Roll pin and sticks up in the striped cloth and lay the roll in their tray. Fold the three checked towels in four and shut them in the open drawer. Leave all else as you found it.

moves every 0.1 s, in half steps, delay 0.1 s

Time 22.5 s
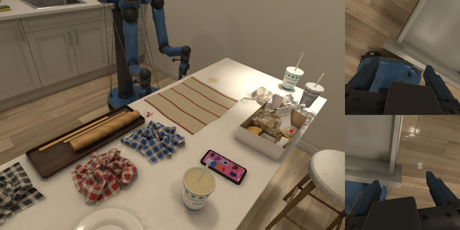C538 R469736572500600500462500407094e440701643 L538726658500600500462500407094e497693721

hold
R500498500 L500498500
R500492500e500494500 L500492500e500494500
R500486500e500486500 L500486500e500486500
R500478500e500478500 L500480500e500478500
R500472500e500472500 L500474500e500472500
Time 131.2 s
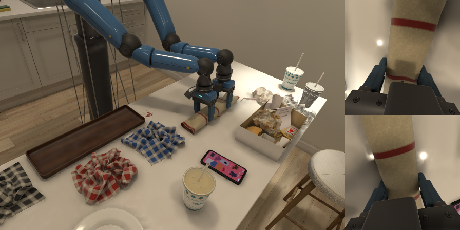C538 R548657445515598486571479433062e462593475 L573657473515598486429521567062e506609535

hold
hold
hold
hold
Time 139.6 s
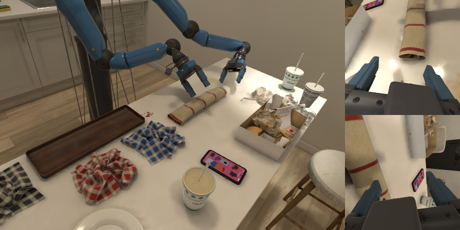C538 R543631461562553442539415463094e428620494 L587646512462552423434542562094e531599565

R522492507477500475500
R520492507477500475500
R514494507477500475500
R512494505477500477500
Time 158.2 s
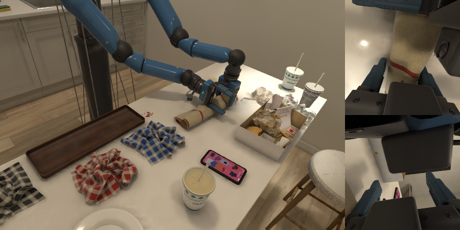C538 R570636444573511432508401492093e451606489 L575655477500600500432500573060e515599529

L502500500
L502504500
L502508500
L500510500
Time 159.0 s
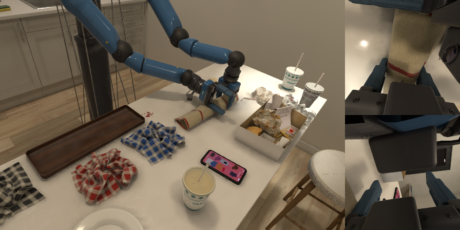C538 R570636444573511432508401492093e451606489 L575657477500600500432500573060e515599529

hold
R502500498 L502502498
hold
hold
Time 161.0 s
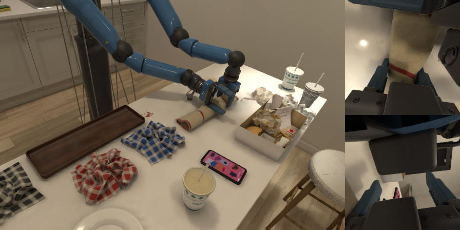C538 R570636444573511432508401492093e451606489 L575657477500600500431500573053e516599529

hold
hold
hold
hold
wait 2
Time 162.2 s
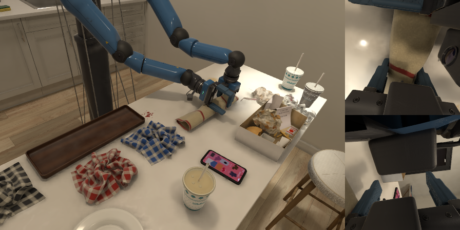C538 R570636444573511432508401492093e451606489 L575657477500600500431500573052e516599529

hold
hold
hold
hold
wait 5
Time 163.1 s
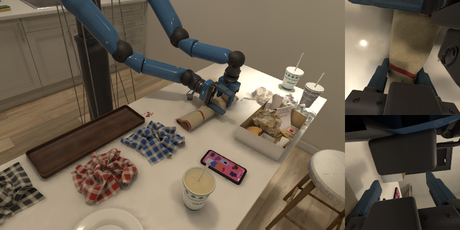C538 R570636444573511432508401492093e451606489 L575657477500600500431500573052e515599529

hold
hold
hold
hold
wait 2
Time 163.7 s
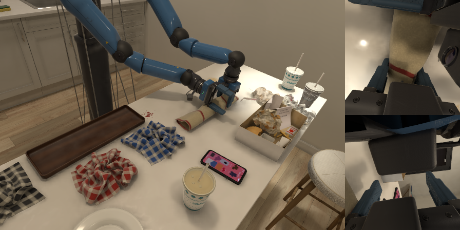C538 R570636444573511432508401492093e451606489 L575657477500600500431500573052e515599529

hold
hold
hold
hold
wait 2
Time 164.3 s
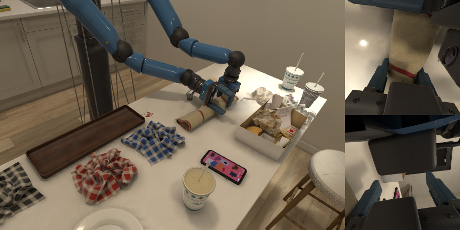C538 R570636444573511432508401492093e451606489 L575657477500600500431500573052e515599529

hold
hold
hold
hold
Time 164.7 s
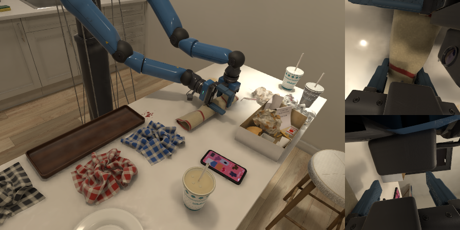C538 R570636444573511432508401492093e451606489 L575657477500600500431500573052e515599529

hold
hold
hold
hold
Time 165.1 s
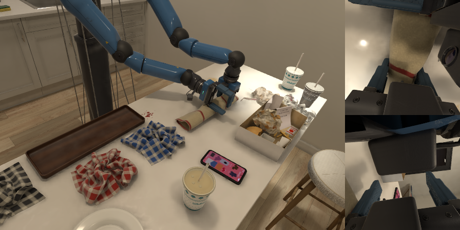C538 R570636444573511432508401492093e451606489 L575657477500600500431500572052e515599529

hold
hold
hold
R496494496
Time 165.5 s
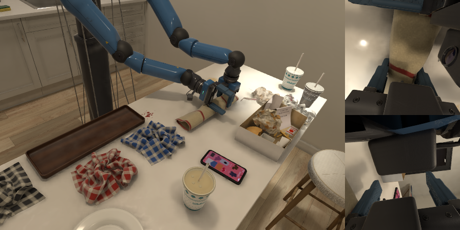C538 R570636444573511432508401492093e451606489 L575657477500600500431500573052e515599529

R492484494
R488474493500500500500
R483472491504500504500
R479480489511502511500
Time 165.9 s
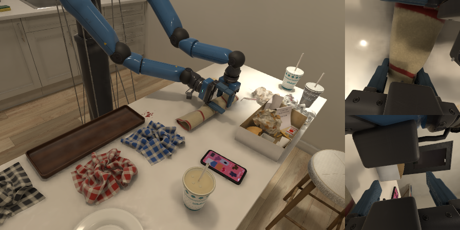C538 R568632443572513432509401491094e446610489 L576657477500600500431500573052e516599529

R477490489517502517500
R478496493521500521500
R478498495523500523500
R476498497523500523500
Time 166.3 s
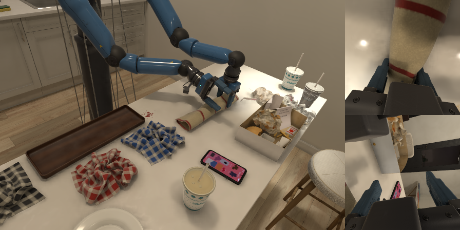C538 R563630441569531435522405478094e443612488 L575657477500600500431500573052e515599529

R474500497523500523500
R474502499523502523500
R474500499523502523500
R474502499521500521500
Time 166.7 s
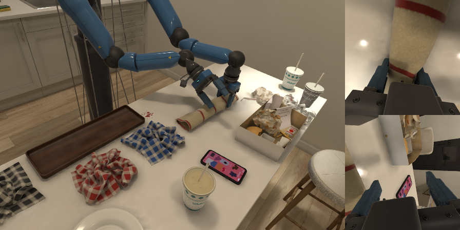C538 R558630441563551441536414464094e443612486 L575657477500600500431500573052e515599529

R476502501521500521500
R478504503523502523500
R478504501523502523500
R478508501523502523500
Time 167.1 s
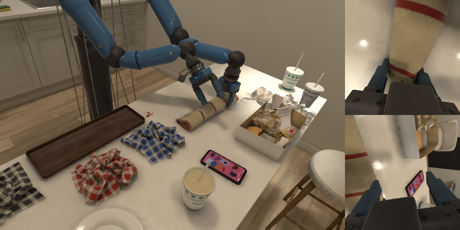C538 R551631441551572452550431448094e447609483 L575657477500600500431500573052e515599529

R478510503523502523500
R480512505521500523500
R480516505521500523500
R480518505523502523500
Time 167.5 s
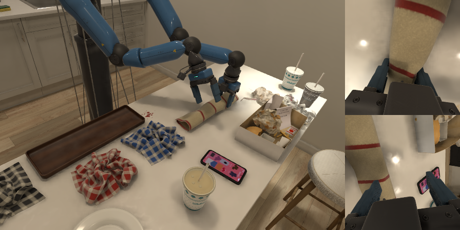C538 R547633442537586466560450438094e451605479 L575657477500600500431500573052e515599529

R480520505523502525500
R482524505521502523500
R482526505521502523500
R482526507523502523500
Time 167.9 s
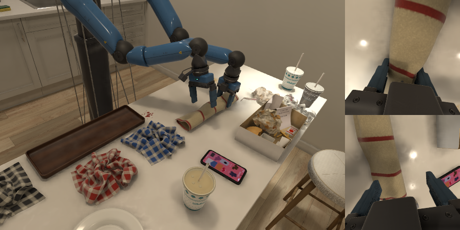C538 R543638443520596481566472430094e457599475 L575657477500600500431500573052e515599529

R484526507521502521500
R486522505517500517500
R490514505513500513500
R496506502
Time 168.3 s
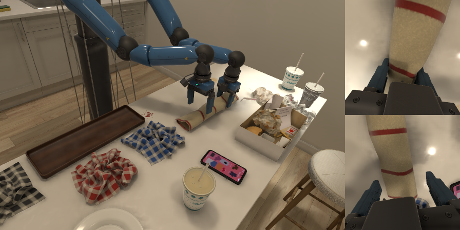C538 R539643444507600494568491427094e460594472 L575657477500600500431500573052e515599529

R498502502502500502500
hold
hold
hold
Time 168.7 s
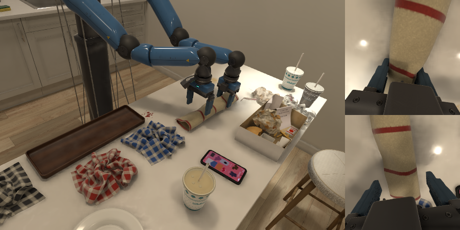C538 R539644445503600497568496427094e461592471 L575657477500600500431500573052e515599529

R502500500
R502502500
R502510500504498504500
R500520500506496508500
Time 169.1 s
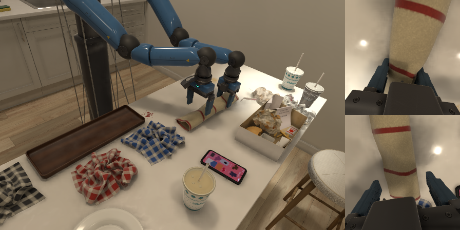C538 R539644445503600497568496427094e462591471 L575657477500600500431500573052e515599529

R500528500504498506500
R500532502502500502500
R500530500
R498528500
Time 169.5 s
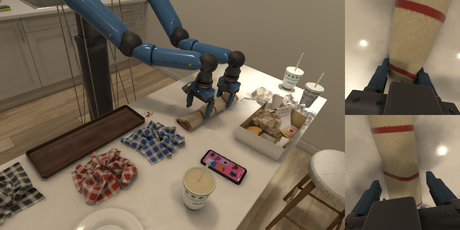C538 R539651445499600500569501428094e464589470 L575657477500600500431499573052e515599529

R498524500
R500518500500500500492
R502508500
R502502500500500500484
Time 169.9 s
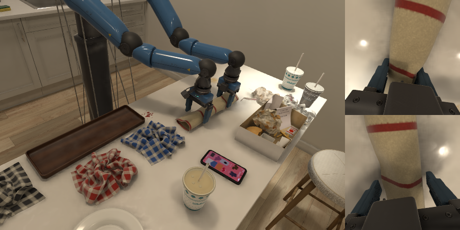C538 R539655445499600500569501428094e464588470 L575657477500600500431500573052e515599529

R504500498
R506498494500500500482
R508498492
R508500494500500500490
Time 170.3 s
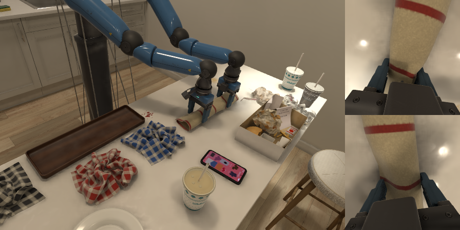C538 R540655444499600500569501428070e465586469 L575657477500600500431500573052e515599529

R506500496500500500494
R506498496500500500497
R504500496
R504500496500500500490
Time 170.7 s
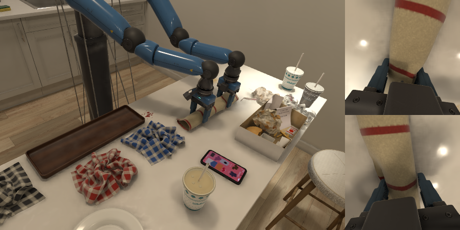C538 R541655443499600501569501428065e467583468 L575657477500600500431500573052e515599529

R504500496
R504498496
hold
hold
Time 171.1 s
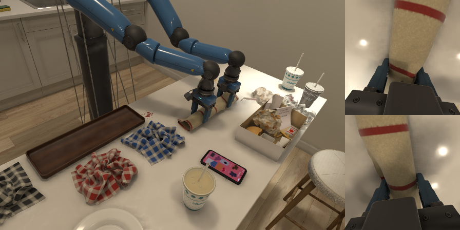C538 R542655442499600501570501428057e468581467 L576657477500600500430500572053e516599529

R502502498
hold
hold
hold
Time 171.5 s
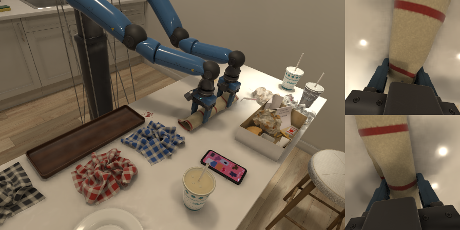C538 R542655442499600501570501428057e468581467 L576657477500600500430500572052e516599529

hold
R502500500500500500503
R500500500
R500502500
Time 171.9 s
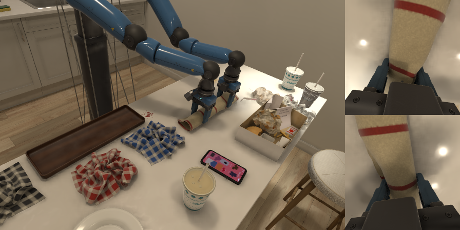C538 R542655442499600501570502428057e468581467 L576657477500600500431500572052e516599529

R500506500
R502508500
R502506500
R500504500
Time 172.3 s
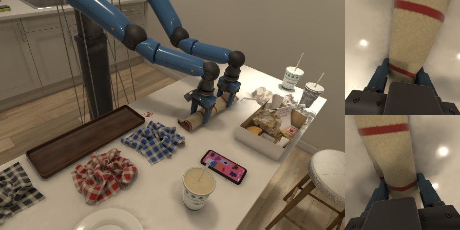C538 R542656442499600501570502428060e469580467 L576657477500600500431500572052e516599529

hold
hold
hold
hold
